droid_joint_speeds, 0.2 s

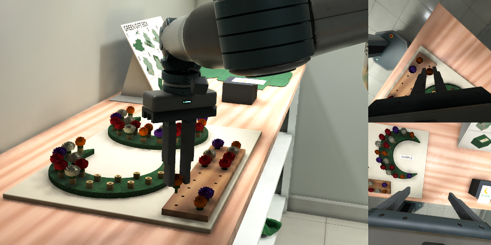R joints 111 56 -104 119 -79 88 -119, 516 -300 1103, 0 0 -100, 0 -100 0, 128. L joints 83 67 -97 129 -101 81 19, 447 342 941, 0 0 -100, 69 73 0, 22. Torso joints 771. Base. Camera 178 1230 1317, 27 -92 -28, -96 -29 4

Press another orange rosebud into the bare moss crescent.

[0.00, 0.00, 0.00, -0.01, 0.00, 0.00, -0.01, 0.00, 0.17, -0.20, 0.09, -0.36, 0.25, 0.12, -0.17, 1.00, 0.000, 0.000, 0.000, 0.00]
